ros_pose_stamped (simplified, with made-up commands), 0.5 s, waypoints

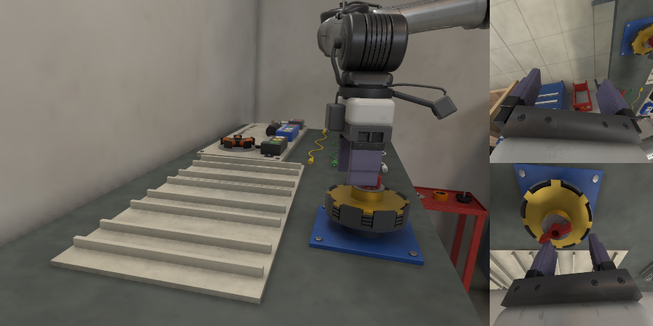R 530 -374 108, 1 0 -100, 80 60 1, 56. L 447 -50 342, 0 0 -100, 0 -100 0, 94. Base. Camera 1004 -195 249, -75 -61 -27, -64 77 2
right_pose: {position: {x: 0.5299, y: -0.3743, z: 0.1084}, orientation: {x: 0.449, y: 0.893, z: 0.003, w: 0.003}}
right_gripper: {position: 0.0556}
left_pose: {position: {x: 0.4468, y: -0.0503, z: 0.3417}, orientation: {x: 1.000, y: 0.001, z: 0.000, w: 0.000}}
left_gripper: {position: 0.0940}
base: {forward: 0.0000, left: 0.0000, turn_left: 0.000}

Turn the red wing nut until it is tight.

right_pose: {position: {x: 0.4942, y: -0.3311, z: 0.1064}, orientation: {x: 0.367, y: 0.930, z: 0.002, w: -0.001}}
right_gripper: {position: 0.0559}
left_pose: {position: {x: 0.4461, y: -0.0503, z: 0.3415}, orientation: {x: 1.000, y: 0.001, z: 0.000, w: 0.000}}
base: {forward: 0.0001, left: -0.0004, turn_left: 0.000}
